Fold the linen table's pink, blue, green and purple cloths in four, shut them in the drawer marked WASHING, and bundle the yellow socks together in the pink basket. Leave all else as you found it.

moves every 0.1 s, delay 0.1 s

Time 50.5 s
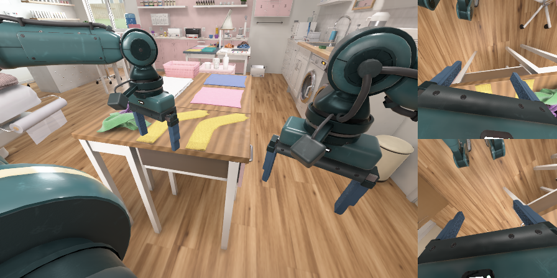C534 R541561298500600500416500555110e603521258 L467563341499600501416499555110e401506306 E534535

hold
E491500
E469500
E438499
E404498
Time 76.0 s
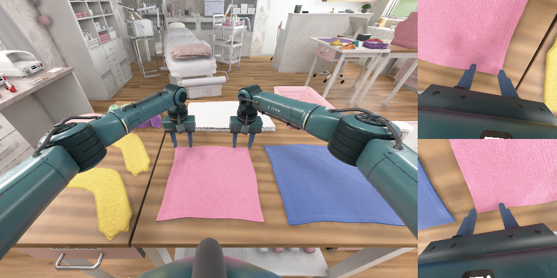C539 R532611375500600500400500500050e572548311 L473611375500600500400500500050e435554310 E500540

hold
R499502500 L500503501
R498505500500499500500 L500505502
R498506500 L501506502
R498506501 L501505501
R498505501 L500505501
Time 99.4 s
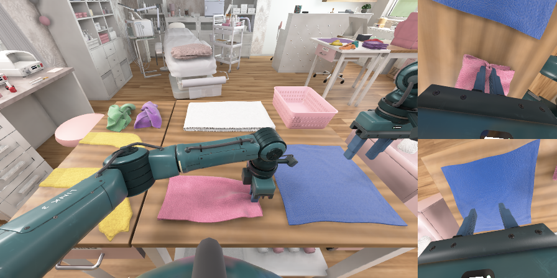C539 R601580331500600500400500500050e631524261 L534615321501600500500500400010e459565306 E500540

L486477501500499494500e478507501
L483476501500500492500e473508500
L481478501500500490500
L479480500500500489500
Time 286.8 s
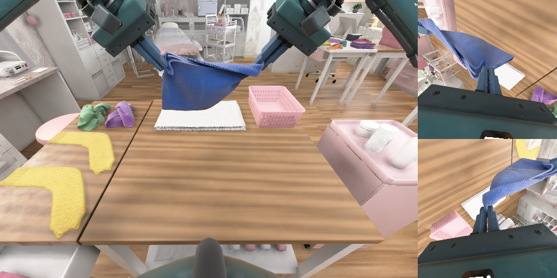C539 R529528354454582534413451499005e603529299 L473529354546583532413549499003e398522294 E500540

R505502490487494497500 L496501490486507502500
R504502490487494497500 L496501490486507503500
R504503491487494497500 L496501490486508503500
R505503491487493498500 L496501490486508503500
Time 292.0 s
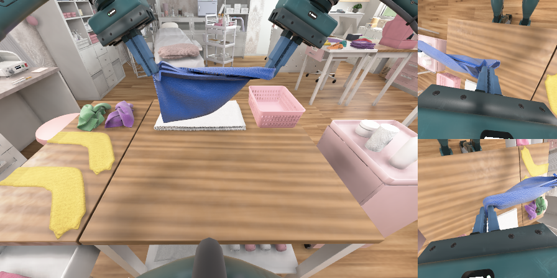C539 R532530346458590491410457499005e598516299 L469530345541589482409542499003e409514299 E500540

hold
R502500500500500499540
R502500500500500499540
R502500501500500499540
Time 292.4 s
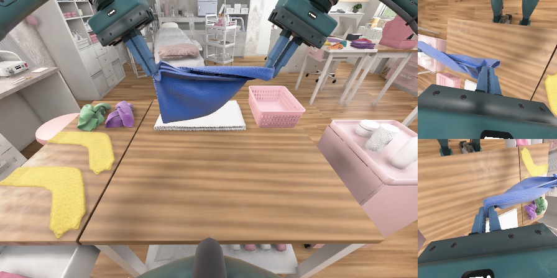C539 R533530346458590490409458500018e598516299 L469530345541590482409541499003e409514299 E500540

R500500501501500500540
R499500500501500500533
R500500500500500500500
R500500500
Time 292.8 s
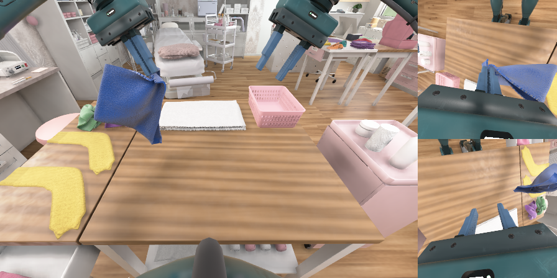C539 R533530346458590491409458499054e598516299 L469530345541590483409541499003e408514299 E500540

hold
R501500500 L501499500501500500500
R510500499501501500500 L503496500502499498500
R521500498502502500500 L505493500503498496500
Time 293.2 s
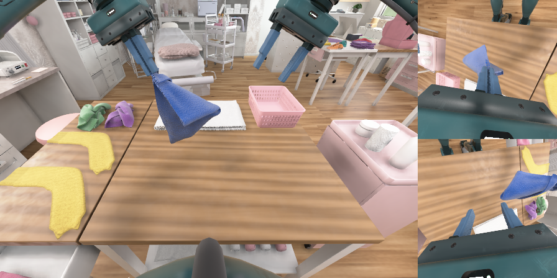C539 R535530346458590491409458500060e599516298 L469529345542589484409542499003e408514299 E500540

R532499496504502500500 L508488499504496493500
R538499494505502500500 L510484499506495491500
R540500492504502499500 L512481499507494489500
R538503490503501499500 L514480499507494488500
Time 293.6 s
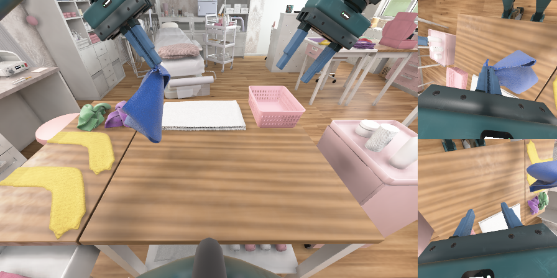C539 R549530344458591498409458500060e609518291 L473523345553585495415553497003e404514297 E500540

R535510488502500498500 L514480500507493488500
R532517486501500497500 L514479500508493488500
R528525485500500497500e522511477 L513480499508494488500
R524530485500500497500 L512482499507494489500
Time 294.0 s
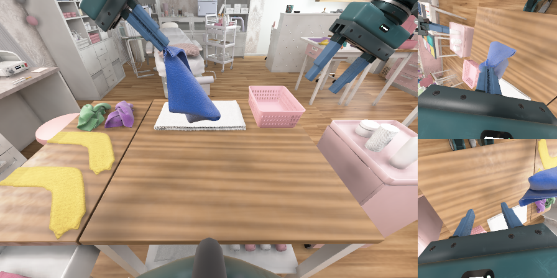C539 R563536338461592501408461499060e619523282 L479515345566574510426567497003e400515294 E500540

R520535485499500497500 L511483499506495489500
R516537485 L510484500506495490500
R513538485500500498500 L510485500506495491500e493500494
R510537485500500498500 L510487499505496492500e494498494
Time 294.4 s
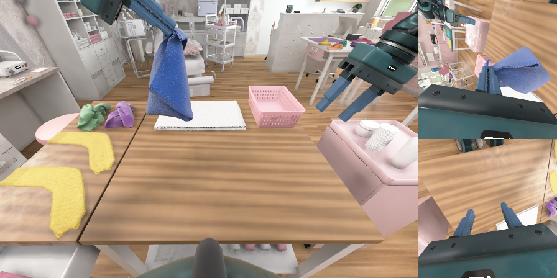C539 R571552332464593500407464499060e627530272 L484508345575563522436577498003e397516292 E500540

R507531488500500498500 L507489499504497493500e495500496
R504522492 L504493500503498495500
R502512496 L502497500
R501504498 L501499500
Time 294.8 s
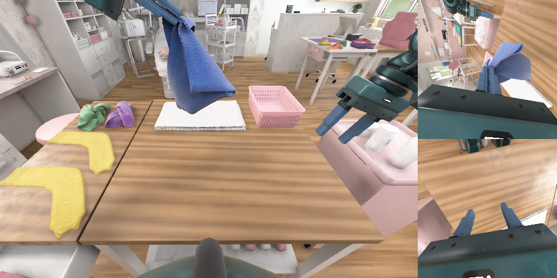C539 R573562328466594501406466500060e630534267 L486505345578556527442581500003e395516290 E500540

hold
hold
hold
hold
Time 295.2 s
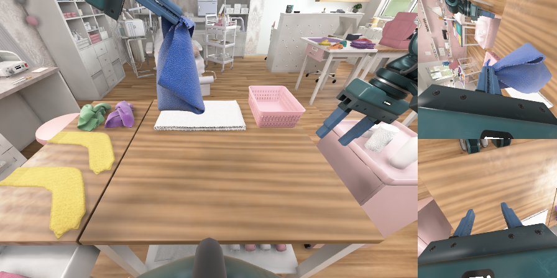C539 R573562328466594500406466500060e630534267 L487505345578556527442581500003e395516290 E500540

hold
hold
hold
hold
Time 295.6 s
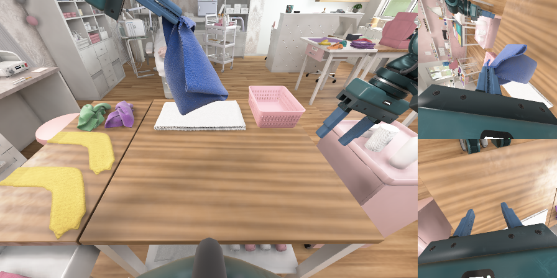C539 R573562328466594500406466500060e630534267 L487505345578556527442581500003e395516290 E500540

hold
hold
hold
hold
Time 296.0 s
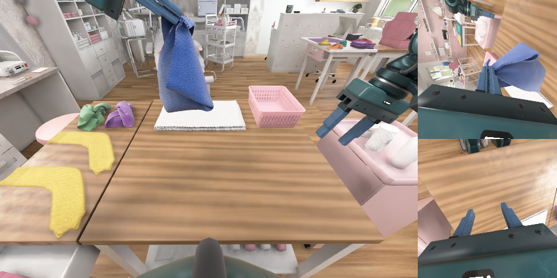C539 R573562328466594500406466500060e630534267 L487505345578556527442581500003e395516290 E500540

hold
hold
hold
hold
